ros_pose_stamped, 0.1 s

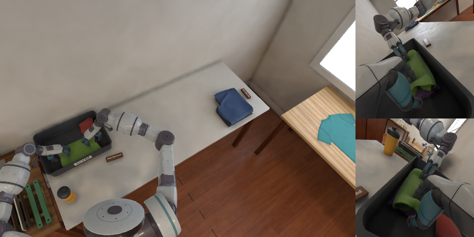R 829 -57 49, 0 7 -100, 0 100 7, 61, tips 21 17 153, 30 98 155, 6 98 155. L 826 170 51, 0 -6 -100, -1 100 -6, 61, tips 21 -17 153, 30 -98 155, 6 -98 154. Base. Camera -56 -58 1546, 41 -36 -84, -55 -83 8
right_pose: {position: {x: 0.8287, y: -0.0568, z: 0.0493}, orientation: {x: -0.002, y: 0.999, z: 0.036, w: 0.001}}
right_gripper: {position: 0.0606}
right_thumb: {thumb_x: 0.0209, thumb_y: 0.0172, thumb_z: 0.1532}
right_index: {index_x: 0.0296, index_y: 0.0981, index_z: 0.1546}
right_middle: {middle_x: 0.0057, middle_y: 0.0983, middle_z: 0.1551}
left_pose: {position: {x: 0.8260, y: 0.1702, z: 0.0512}, orientation: {x: -0.003, y: 0.999, z: -0.032, w: 0.002}}
left_gripper: {position: 0.0605}
left_thumb: {thumb_x: 0.0214, thumb_y: -0.0173, thumb_z: 0.1529}
left_index: {index_x: 0.0301, index_y: -0.0982, index_z: 0.1545}
left_middle: {middle_x: 0.0058, middle_y: -0.0983, middle_z: 0.1545}
base: {forward: 0.0000, left: 0.0000, turn_left: 0.000}

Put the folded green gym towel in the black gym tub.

right_pose: {position: {x: 0.8287, y: -0.0581, z: 0.0493}, orientation: {x: -0.002, y: 1.000, z: 0.027, w: -0.002}}
right_gripper: {position: 0.0554}
right_thumb: {thumb_x: 0.0209, thumb_y: 0.0202, thumb_z: 0.1532}
right_index: {index_x: 0.0296, index_y: 0.0941, index_z: 0.1546}
right_middle: {middle_x: 0.0057, middle_y: 0.0933, middle_z: 0.1541}
left_pose: {position: {x: 0.8259, y: 0.1715, z: 0.0522}, orientation: {x: -0.003, y: 1.000, z: -0.024, w: 0.001}}
left_gripper: {position: 0.0555}
left_thumb: {thumb_x: 0.0214, thumb_y: -0.0213, thumb_z: 0.1529}
left_index: {index_x: 0.0301, index_y: -0.0953, index_z: 0.1545}
left_middle: {middle_x: 0.0058, middle_y: -0.0943, middle_z: 0.1545}
base: {forward: 0.0001, left: -0.0001, turn_left: 0.000}
